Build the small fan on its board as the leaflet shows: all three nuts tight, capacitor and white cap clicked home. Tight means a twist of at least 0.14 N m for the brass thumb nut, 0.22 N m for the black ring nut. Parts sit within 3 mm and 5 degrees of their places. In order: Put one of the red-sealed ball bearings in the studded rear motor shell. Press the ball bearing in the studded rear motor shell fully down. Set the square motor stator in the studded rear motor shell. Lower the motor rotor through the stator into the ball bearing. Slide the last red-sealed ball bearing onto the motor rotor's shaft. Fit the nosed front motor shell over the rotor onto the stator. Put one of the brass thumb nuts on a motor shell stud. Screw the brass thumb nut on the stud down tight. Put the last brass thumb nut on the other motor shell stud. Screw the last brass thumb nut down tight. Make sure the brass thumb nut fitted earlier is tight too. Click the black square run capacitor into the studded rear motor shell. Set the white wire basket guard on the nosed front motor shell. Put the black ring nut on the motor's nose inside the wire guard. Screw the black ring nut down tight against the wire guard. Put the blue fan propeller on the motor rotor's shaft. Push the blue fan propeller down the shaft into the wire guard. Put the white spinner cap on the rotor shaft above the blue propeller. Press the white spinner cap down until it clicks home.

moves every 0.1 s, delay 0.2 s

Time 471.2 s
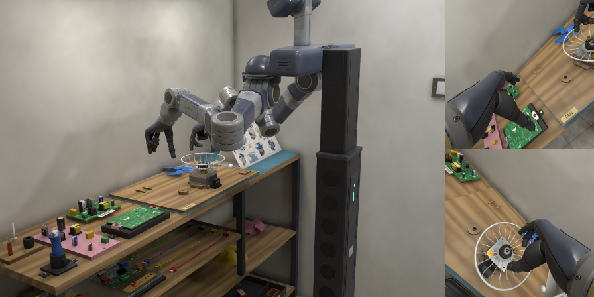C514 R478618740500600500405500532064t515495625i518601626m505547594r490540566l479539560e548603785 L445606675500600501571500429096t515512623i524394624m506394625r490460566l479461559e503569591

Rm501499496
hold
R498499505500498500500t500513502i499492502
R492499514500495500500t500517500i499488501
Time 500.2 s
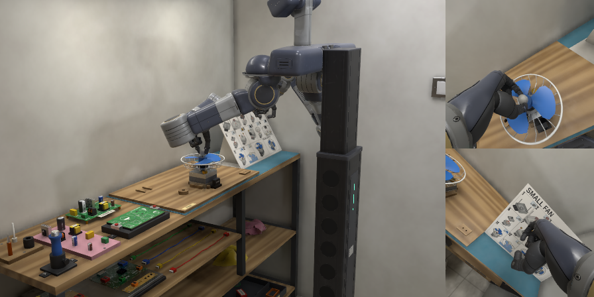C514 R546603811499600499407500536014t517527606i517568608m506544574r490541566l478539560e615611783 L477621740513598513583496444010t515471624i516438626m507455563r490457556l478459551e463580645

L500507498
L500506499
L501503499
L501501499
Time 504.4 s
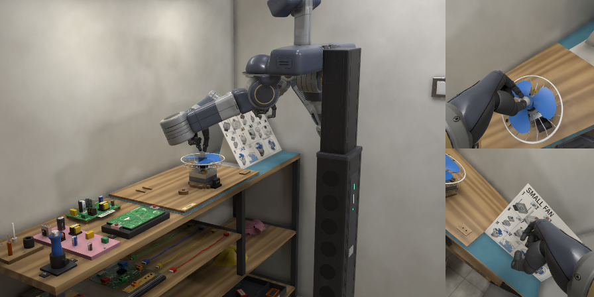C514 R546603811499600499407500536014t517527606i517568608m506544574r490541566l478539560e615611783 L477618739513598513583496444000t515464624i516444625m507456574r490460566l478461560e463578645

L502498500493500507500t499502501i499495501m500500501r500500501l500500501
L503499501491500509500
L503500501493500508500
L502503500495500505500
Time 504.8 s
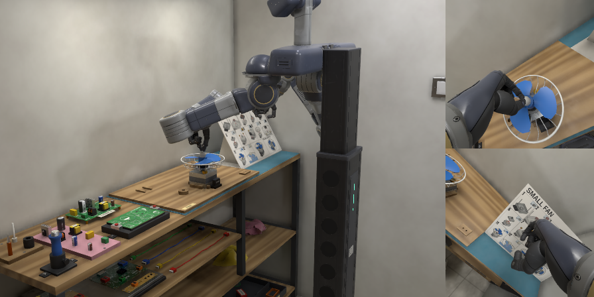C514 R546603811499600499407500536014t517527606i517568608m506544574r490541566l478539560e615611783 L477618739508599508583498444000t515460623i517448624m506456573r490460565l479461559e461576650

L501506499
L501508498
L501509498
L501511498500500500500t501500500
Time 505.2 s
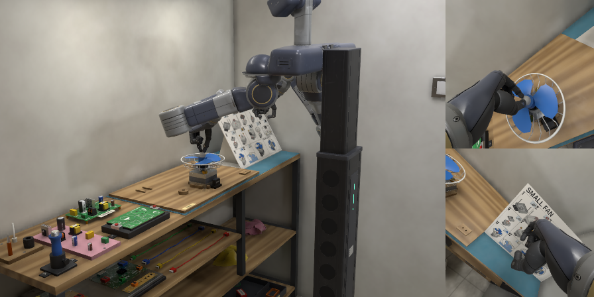C514 R546603812499600499407500536014t517527606i517568608m506544574r490541566l478539560e615611783 L477620740500600500583500445000t515462624i516444625m506456574r490460566l479461560e460575656

L500514499e501503500
L500516498
Lt501493498i501506498m500500499r500500499l500500499
Lm500500498r500500498l500500498
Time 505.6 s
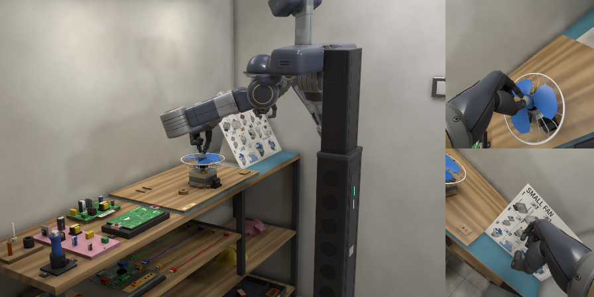C514 R547603811499600499407499536014t517527606i517568608m506544574r490541566l478539560e615611783 L477621740499600502583502445000t514463624i516444625m506456574r490460566l479461560e460575656

Lm500500497r500500497
Lr500499498l500499498
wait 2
L501508497
L501502497t501495499i501505499
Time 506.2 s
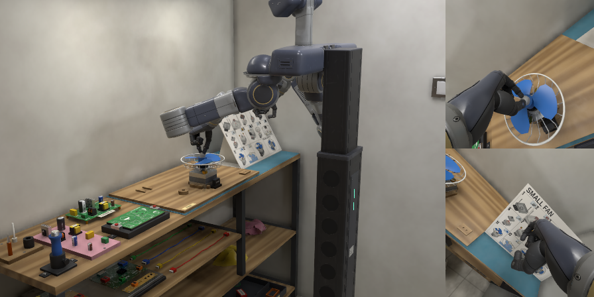C514 R547603811499600499407499536014t517527606i517568608m506544574r490541566l478539560e615611783 L477621740498600502583502445000t514462624i516443625m506456571r490459563l478460557e460575656

L500495498t500499500i500502500
L501488498t500501500i500499500
L502485499t499504500i499496500
L502486499t500507500i499493500m500500502r500500501l500500501e498492503
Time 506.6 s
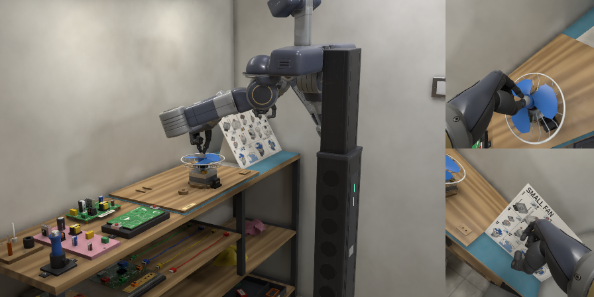C514 R546603812499600499407500536014t517527606i517568608m506544574r490541566l478539560e615611784 L477620740500600500583500445000t515461623i516445625m506456571r490459563l478460557e460575656

L501491498t500507501r500500502e498493501
Lt501505501i499496501m500500502l500500501
Lr500500502l500500501
Li500499500m500500501
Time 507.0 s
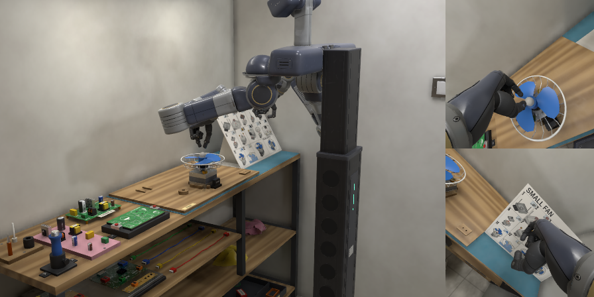C514 R546603811499600499407500536014t517527606i517568608m506544574r490541566l478539560e615611783 L478614739500600500583500444004t514467624i516439625m507456573r490459564l478460557e459572657

Li500499500
Ll501501501
hold
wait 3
L498492494t500508500i500492500
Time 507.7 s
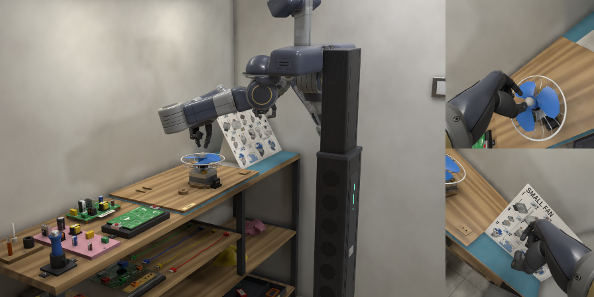C514 R546603811499600499407500536014t517527606i517568608m506544574r490541566l478539560e615611784 L477614739500600500583500445008t515469624i515437626m507456574r490459566l479461559e459572657

L494484486500502500500t500517500i500484500
L488480475500503500500t500523500i500477500
L483481466500503500500t500519500i500482500e504490455
L480487459500504500500e511492443
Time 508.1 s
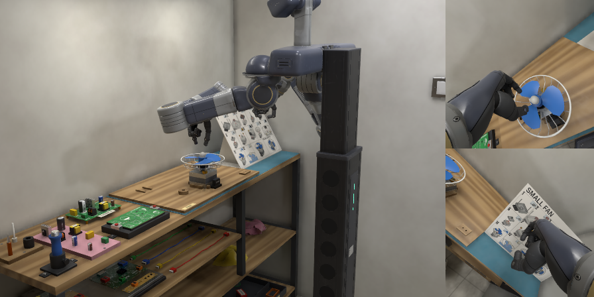C514 R546603812499600499407500536014t517527606i517568608m506544574r490541566l478539560e615611784 L475610736500600500582500443025t515481625i515425626m507456574r490459566l479461559e459570654

L478495455500504500500e520498436
L477499454500504500500e528501435
L478500454500504500500e535502439
L478499455500504500500e540502445
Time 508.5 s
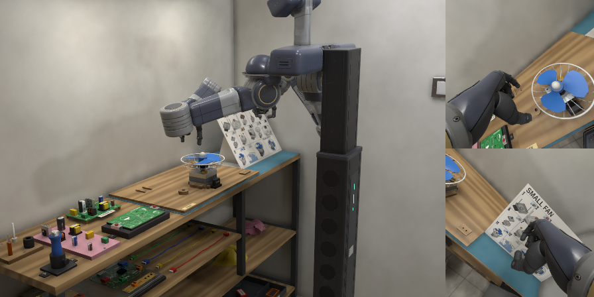C514 R546603811499600499407500536014t517527606i517568608m506544574r490541566l478539560e615611783 L466606717500600500579500438047t515496625i515411626m507456574r490459566l479461559e464568629

L477499455500504500500e543501452
L476500454500504500500e544500460
L477500454499504500500e542500467
L479500457499503500500e536499476
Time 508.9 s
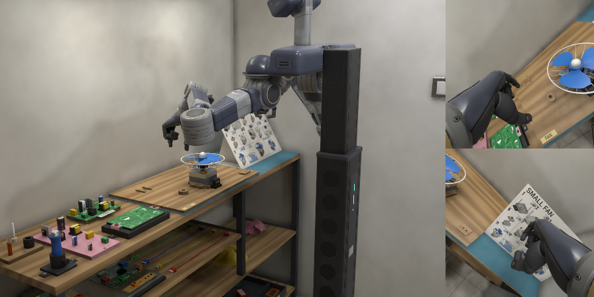C514 R546603811499600499407500536014t517527606i517568608m506544574r490541566l478539560e615611783 L454606695500600500574500433048t515496625i515411626m507456574r490459566l479461559e487568600

L481500462500503500500e531500482
L486499471500503501500e522501489
L491500481e513501494
L496500490500501500500
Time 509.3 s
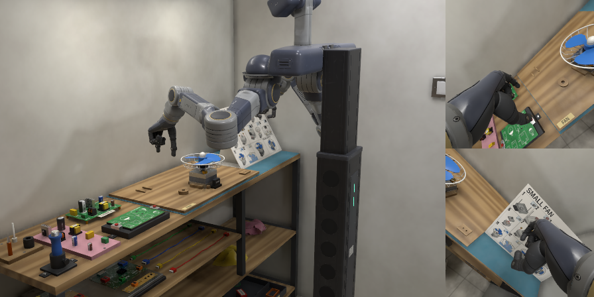C514 R546603811499600499407500536014t517527606i517568608m506544574r490541566l478539560e615611783 L446605678500600500571500430048t515496625i515411626m507456574r490459566l479461559e501569592

hold
hold
hold
hold
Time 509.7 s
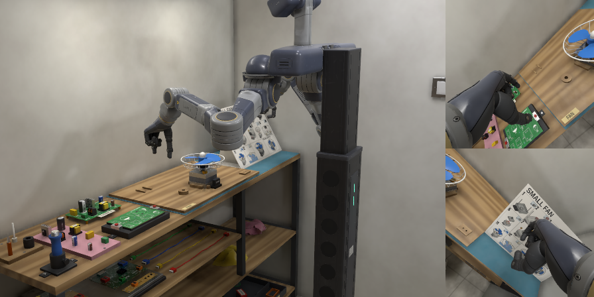C514 R546603811499600499407500536014t517527606i517568608m506544574r490541566l478539560e615611783 L445606676500600500570500429048t515496625i515411626m507456574r490459566l479461559e503569591

hold
L501500501
hold
L502500500
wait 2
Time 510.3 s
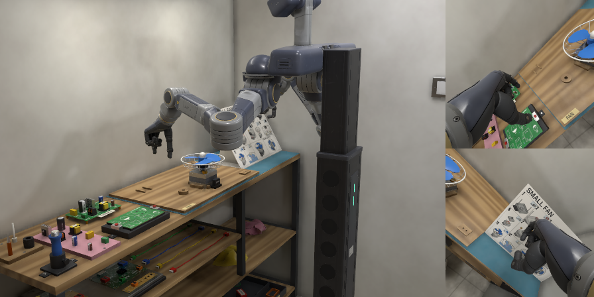C514 R546603811499600499407500536014t517527606i517568608m506544574r490541566l478539560e615611783 L445606676500600500570500429048t515496625i515411626m507456574r490459566l479461559e502569591

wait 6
R502500500
hold
R501500500
hold
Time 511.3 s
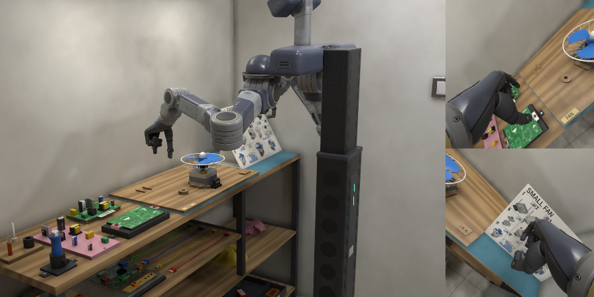C514 R546603811499600499407500536014t517527606i517568608m506544574r490541566l478539560e615611783 L445606676500600500570500429048t515496625i515411626m507456574r490459566l479461559e502569591

hold
hold
hold
hold
